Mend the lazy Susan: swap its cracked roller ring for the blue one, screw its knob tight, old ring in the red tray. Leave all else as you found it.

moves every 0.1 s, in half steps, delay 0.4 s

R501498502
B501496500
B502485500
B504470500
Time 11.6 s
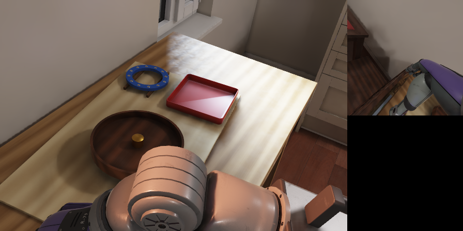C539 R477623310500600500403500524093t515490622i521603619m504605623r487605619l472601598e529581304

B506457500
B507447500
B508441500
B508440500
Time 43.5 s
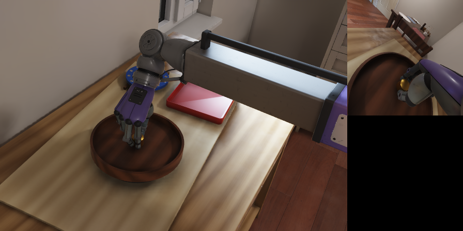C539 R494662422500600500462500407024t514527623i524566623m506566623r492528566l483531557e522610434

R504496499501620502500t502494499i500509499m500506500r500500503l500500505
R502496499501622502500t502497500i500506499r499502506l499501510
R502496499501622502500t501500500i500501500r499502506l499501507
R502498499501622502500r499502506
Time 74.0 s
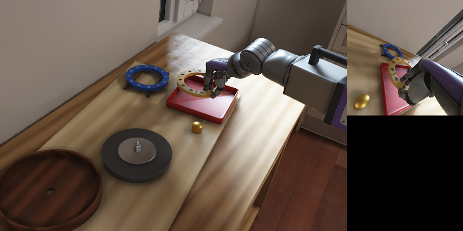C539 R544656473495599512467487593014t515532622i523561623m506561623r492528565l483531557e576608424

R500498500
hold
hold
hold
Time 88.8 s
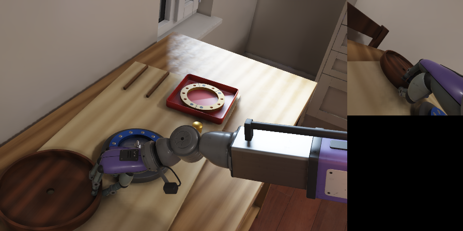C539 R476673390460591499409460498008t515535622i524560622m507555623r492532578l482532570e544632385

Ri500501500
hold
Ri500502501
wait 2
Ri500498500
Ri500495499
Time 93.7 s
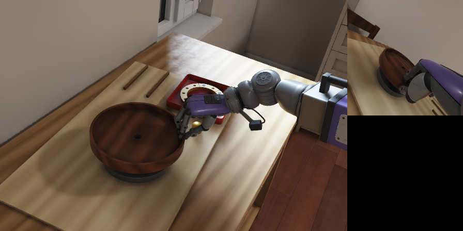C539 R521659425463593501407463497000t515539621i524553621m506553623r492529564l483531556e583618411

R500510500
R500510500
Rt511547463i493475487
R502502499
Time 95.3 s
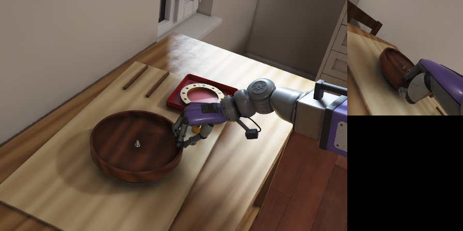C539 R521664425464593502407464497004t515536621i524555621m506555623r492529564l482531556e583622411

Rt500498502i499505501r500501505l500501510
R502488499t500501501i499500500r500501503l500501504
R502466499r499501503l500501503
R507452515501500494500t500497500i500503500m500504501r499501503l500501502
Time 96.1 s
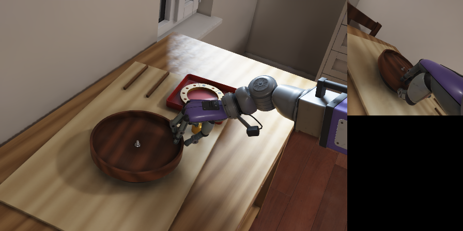C539 R522659425465593502407465497017t515531622i523563623m506564623r491531574l482531566e583618411

R537508596498502461500l500500503
R528518572499502470500
R516528540l500500501
R507528512501500494500l500500501
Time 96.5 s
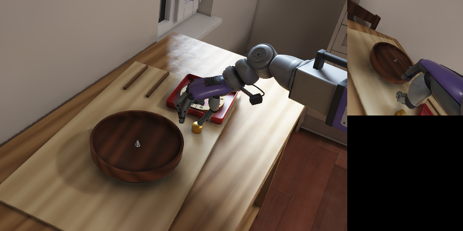C539 R530656442486599501401486497038t515521622i523574623m506575623r491532577l482532568e580608427

hold
R502504499
hold
hold
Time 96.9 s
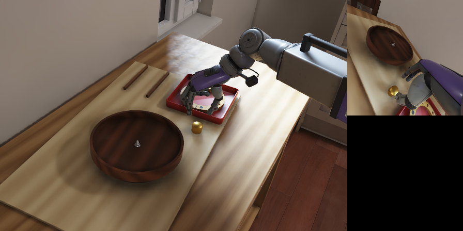C539 R534660452500600500400500498040t515520622i523575623m506575623r491531578l482532570e577609437

R500516500
R500534500
R500548500
R502550499t500502500i500495500m500498500
R502542499t500506500i500491500m500495500
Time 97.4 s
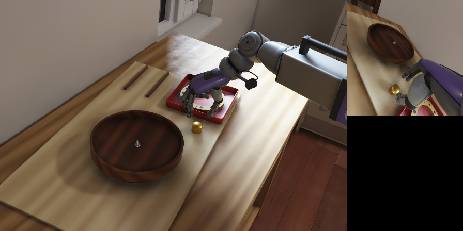C539 R534662452500600500400500498040t515520622i523575623m506575623r491531578l482532570e577610437

R502528499i500491500
R502512499t500505500i500491499m500495500
Rt500504500i500491499m500495500
Rt500504500i500497500m500495500
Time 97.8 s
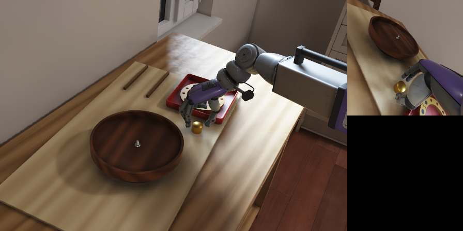C539 R534672452500600500400500498035t515521622i523571623m506573623r491531578l482532570e577618437

Rt500500499m500495500
Rt500500499m500495500
Rm500495500
Rt500502500i500498500m500499500
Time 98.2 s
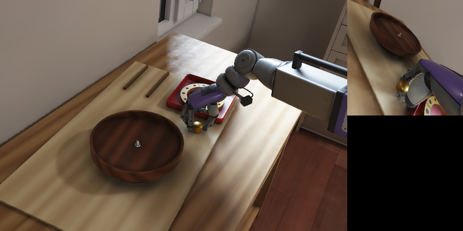C539 R534674452500600500400500498025t515525623i524564623m506567623r491531578l482532570e577619437

Rt501510498i499495499m500497498r500499498l501500500
Rt502519495i499491498m500494497r500499496l501499496
Rt502524492i498488497m500490495l502499496
Rt502522493r500499496
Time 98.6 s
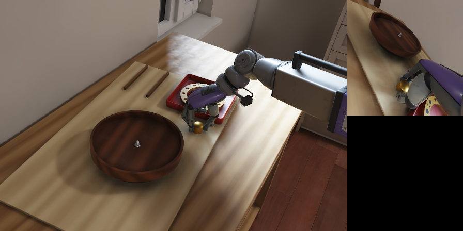C539 R534674452500600500400500498024t515524622i524563623m506563623r491531578l482532570e577619437

Ri498488497m500489496r500499496l502500496
Rr500499496l501500496
R500484500r500499496
R500460500t502523492m499490496r500499496l501499496
R499434498r500499496l501500496
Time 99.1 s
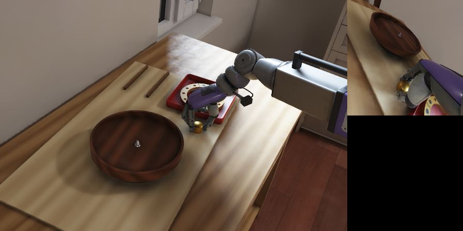C539 R534674452500600500400500498021t515526622i523562623m506563622r491530575l483531566e577620437

R498414497
R480414485500486500500t503522492r500499496l500500498
R454432465500460500500
R430460446500436500500i499490497r500500496l500500499
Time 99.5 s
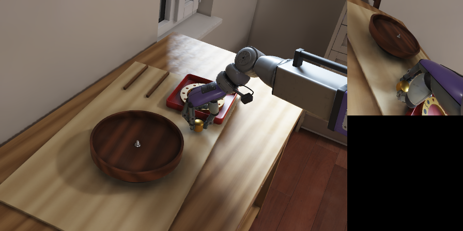C539 R534669452500600500400500498021t515526622i524561623m506562623r492529570l483531561e577614437

R415486437500424500500
R406500429498420501500
R405504427497420500500
R406506429497420500500r500501497
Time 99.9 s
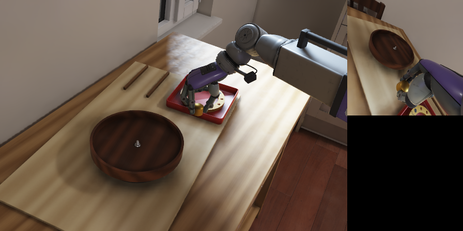C539 R528654448500600500402500481021t515526622i524561623m506562623r492528567l483530558e568602437

R408506432498420501500
R420504441498432501500
R441502454498450501500
R465502472498470501500
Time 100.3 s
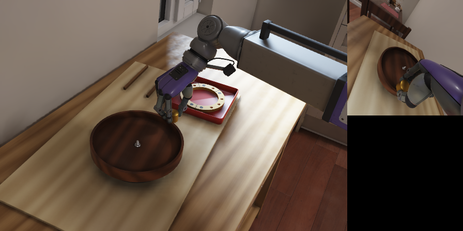C539 R510654434501600500426501433020t515526622i525561623m506563623r492528566l483531557e542603438

R487500487500486500500
R498498497500496500500
hold
hold
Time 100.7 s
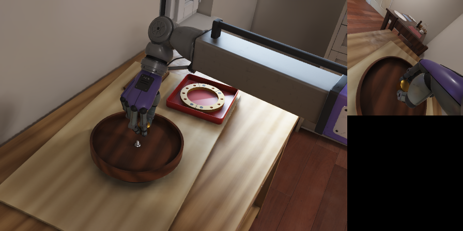C539 R495655424500600500460500408020t515526622i525561623m506563623r492529564l483531556e522604435

hold
R502502496
R501506494
R501510494
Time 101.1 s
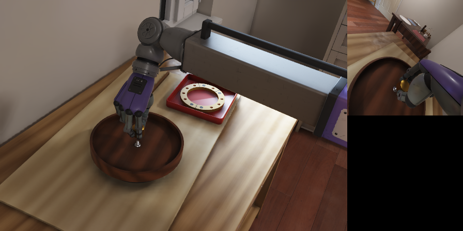C539 R494655423500600500464500407020t515526622i525561623m506563623r492529564l483531556e521604435

R502510499
R502510499
R502508499
R502508499
R503508500
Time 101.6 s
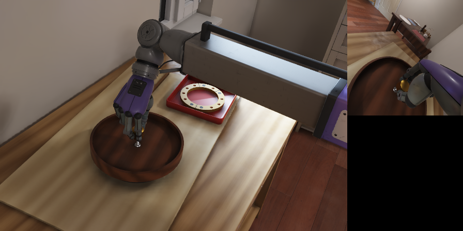C539 R494657422500600500463500407020t515526622i525561623m506563623r492529564l483531556e521606434

R503510500
R503510500
R502510499
R502508499
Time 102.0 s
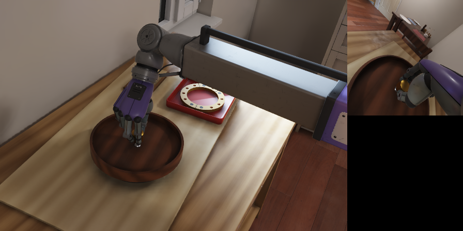C539 R494659422500600500463500407020t515526622i525561623m506563623r492529564l483531556e521608434

R502506499
hold
hold
R500502500500546500500t504522493
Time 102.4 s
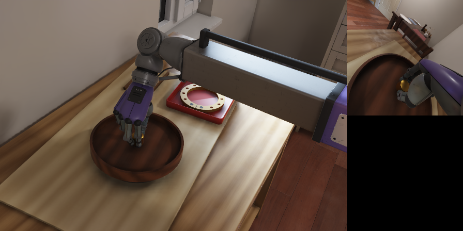C539 R494662422500600500463500407020t515526622i525561623m506563623r492529564l483531556e521610434

R498502501500592500500
R500502503500618500500
R500502503500622500500
R500502503501622502500
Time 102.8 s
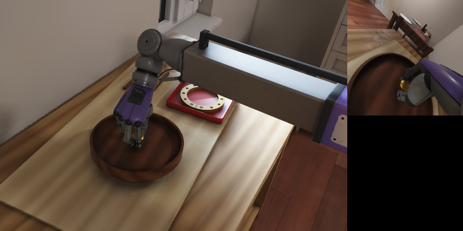C539 R494662422500600500455500411020t516526622i525561622m506562623r492529564l483531556e523610433

R502502503501622502500
R502502503501622502500
R502502503503622500500
R502502503503622500500t501522493i497488497
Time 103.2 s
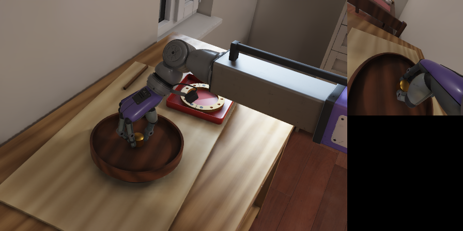C539 R493662422501600499404501472020t516526622i525561622m506562622r492529564l483531556e539610419

R502502503503620500500
R502502503503620500500
R502502503503622500500
R504502502504622499500
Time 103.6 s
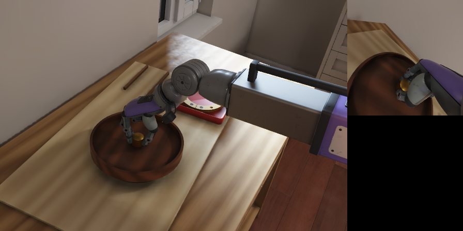C539 R494662423501600499415502553020t517527622i525562623m506562623r492529564l483531556e541610400

R507502502503622498500
R506502501502624499500
R506502501500614497500t501517494i498492498m500493497r500500499
R506502501500580497500t500506498i499497499m500498499
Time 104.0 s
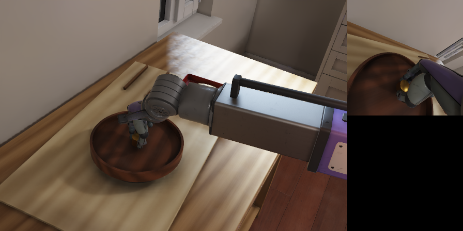C539 R494662423499600499481501598020t516526622i524561623m506562622r492529564l483531556e527610388

R503502500500542497500t501500500i500501500m500501500r499500500l499500500
R502498499500510497500t501500500r499500500l499500500
R499496496500488497500t501500500i500501500m500501500r500500499l501500500
R499496496500446500500t500499500i500501500m500501500r501500500l501500500
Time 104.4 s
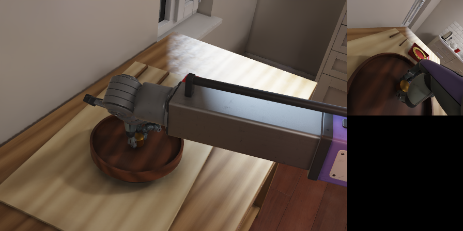C539 R494662423499600500552501585021t515525622i524561623m506562622r492529564l483531556e507610389

R500496497498408501500t500497500i500503500m500503500
R503496498500384500500t500495500i500508500m500508500r500500503l500500502
R504496499501378502500t499496500i499511500m500510500r499501506l500500508
R504498499500378503500t499499500i499508500m500507500l500500506
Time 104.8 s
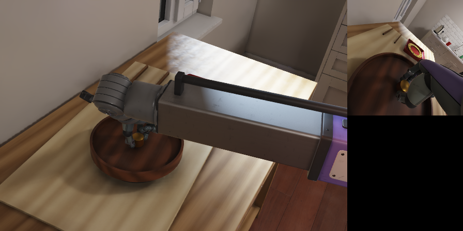C539 R494662423500600500544500590025t516524622i524564623m506565623r492529564l483531556e509610388

R503498500500380503500t499502500i500503500m500502500l500501509
R501496502500380503500i500499500m500499500r500501503l500501505
R502496503500384503500i500498500r500501503
R502496503498384504500r500501503l500501502
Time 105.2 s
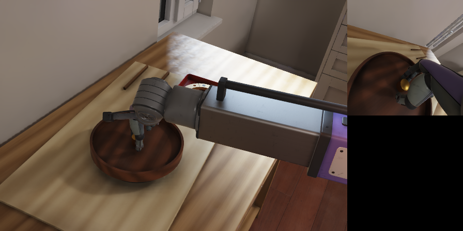C539 R494662422502600499466501594039t515520622i523574623m506574623r492530570l483531562e530609388

R502496503498382504500r499501503l500501502
R501496502498380504500l500501502
R501496502497378502500r500500502l500501502
R501496502497378502500l500501502
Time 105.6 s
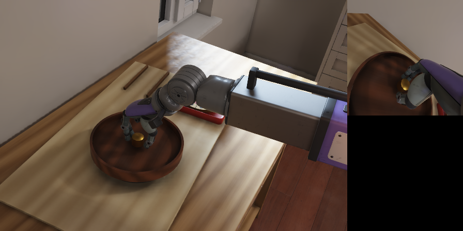C539 R494662422502600500408502539036t515522622i523573623m506573623r492531574l482531566e542609402

R500496503496380501500t500502500i500499500m500499500r500500501l500500503
R500496503497380500500t500505500i500495500m500495500
R501496502497384500500t500505500
R500496500497420500500t500505500i500495500m500495500
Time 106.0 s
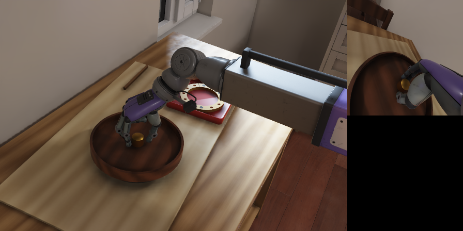C539 R494662422501600501409501458036t515522622i523573623m506573623r491531577l482533568e538610422

Rt500504500i500495500m500495500
Rt500499500i500495500m500495500
R503498500499500498500t500499500i500499500m500497500
Rt501509498i500496499m500497499r500499499l501500500
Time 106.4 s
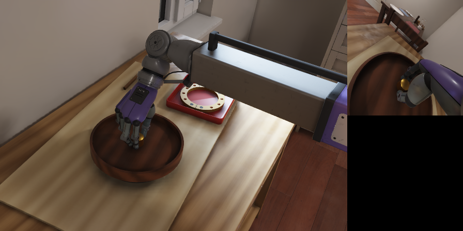C539 R494662423499600501460500408026t515527622i523568623m506568623r491532578l482532570e522610434

R503498500500520500500t502518494i499492498m500494497r500499496l501499497
R503498500500564500500t502523492i498488497m499490495l502499496
R503498500500600500500t502521492m499489495r500499496
R502498499500618500500i498488497m499489496r500499496l502500496
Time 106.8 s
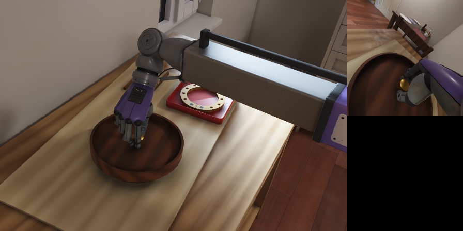C539 R494662423500600500463500407024t515526622i524567623m506566623r491531578l482532570e521610435

R502498499501620502500r500499496l501500496
R502498499501622502500i499487497r500499496
R503498500501620502500i499488497r500499496l501499496
R502498499501622502500r500499496l501500496
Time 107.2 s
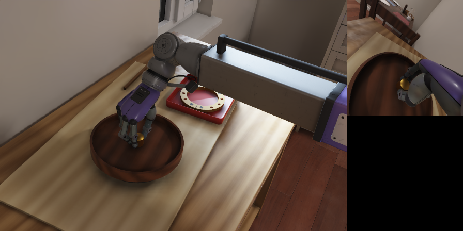C539 R494662423501600500418501442021t515529622i523566623m506565622r491530574l483531565e534610427

R502498499504620502500
R502498499503618500500r500499496l500500498
R500498500503616500500r500500496l500500498
R500498500503620500500
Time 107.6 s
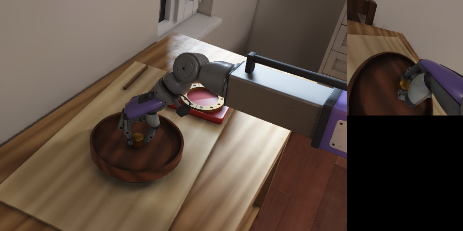C539 R494662423501600498402501522021t515529622i525565623m506565622r492529570l483530560e543609408

R500498500504620499500
R501498502503622498500i497488497r500500497
R501498502503620498500
R501498502502622499500
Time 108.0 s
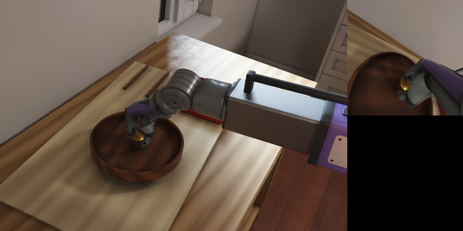C539 R494662423500600498448501586021t515529622i525565623m506565622r492528566l483531557e535610391

R501498502502608499500t502513496i499493498m500495498r500500499
R501496502500568497500t500502500i500499500m500499500r500500501
R501496502500530497500t501500500i501501500m500501500
R503498500500504497500t501500500m500501500
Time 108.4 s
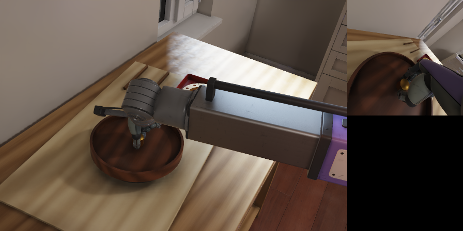C539 R494662423499600500529501596021t515528622i524565623m505564622r492528565l483531556e514610387

R502498499499476498500t501500500i500501500m500501500
R502498499500434500500i500502500m500501500
R503498500500398500500t500497500i500504500m500504500
R504498499500382500500t500496500i500506500m500507500r500500503l499501504
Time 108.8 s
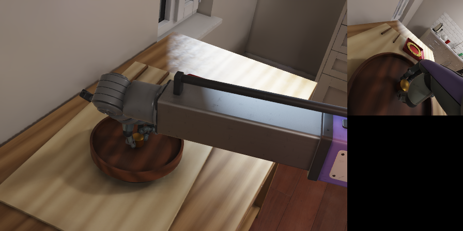C539 R494662423500600500556500583025t514526622i524566623m505566623r492528566l483531557e506610389

R503498500501378502500m501506500l499500505
R503498500500380503500r499502506l499501510
R503496500500382503500r499502506l500500506
R503496500500382503500r500502506
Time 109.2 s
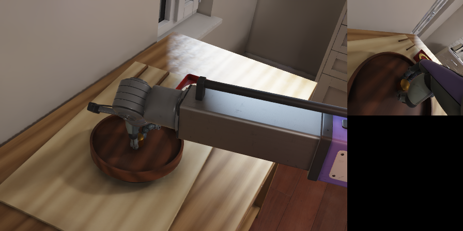C539 R494662423501600499500501600031t515524622i524570623m505569623r492528567l483531557e521610386

R503496500500384503500r500501503l500501502
R501496502498382504500t500501500r500501503l500501502
R500496503498380504500r500501503l500501505
R500496503497380502500
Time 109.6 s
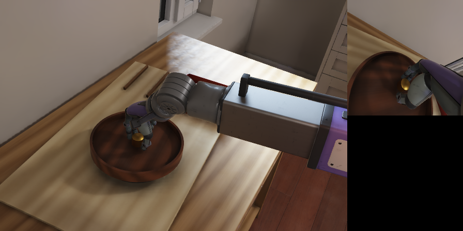C539 R494662422502600500427501568036t515522622i524573623m506573623r491530574l482531565e539610395

R501496502497378502500
R501496502497378502500
R501496502497378502500t500503500i499498500m500498500
R500496503497378500500t500506500i499495500m500495500
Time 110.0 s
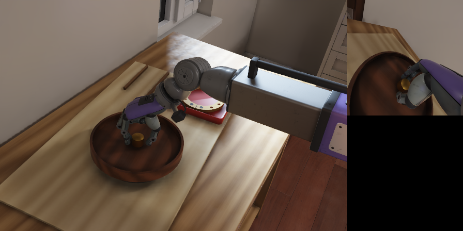C539 R494662422501600501400501493035t515522622i524573623m506573623r491531578l482532569e542610413

R500496500497392500500
R500496500496434498500t500505500i500495500m500495500
R502498499498474497500t500500499i500495500m500495500
Ri500495500m500495500
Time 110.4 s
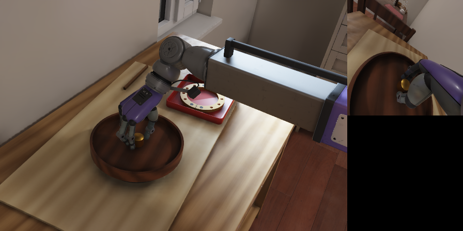C539 R494662423499600501438501422031t515525622i524571623m506571623r492532579l482532570e529610431

Rt500504499i500499500m500499500r500500499
R501498502500502500500t501513497i500496499m500497498r500499497l501500499
R501498502500532500500t502521494i499493498m500493497r500499496l501499496
R503498500500578500500t503523492i499490497m499490496r500499496
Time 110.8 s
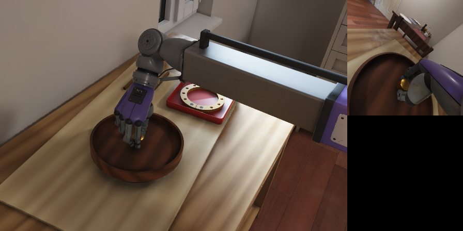C539 R494662422500600500463500407025t515526622i524566623m506566623r492532579l482532570e521610435

R503498498500610500500i498488497r500499496l502499496
R503498498501618502500m499490496r500499496l502500496
R502498499501620502500r500499496l501500496
R502498499501620502500r500499496l501499496
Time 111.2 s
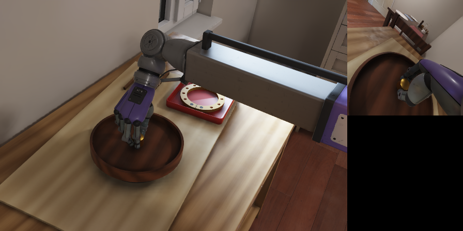C539 R494662423501600500442501418021t515530622i524566623m506566623r492531576l483531567e527610433

R502498499501620502500r500499496l500499496
R502498499503622500500r500499496
R502498499503620500500
R500498497503616500500r500499496l500501498
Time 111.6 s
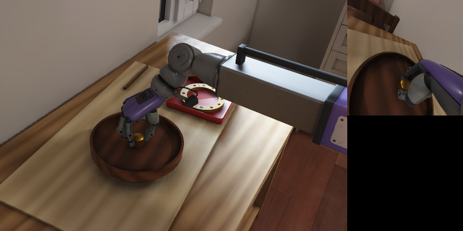C539 R494662423501600499401501486021t515530622i524566623m506565622r492530572l484531562e541610416

R499498498503616500500
R500498500504620499500t502520493r500500496
R500498500504620499500
R501498502503622498500
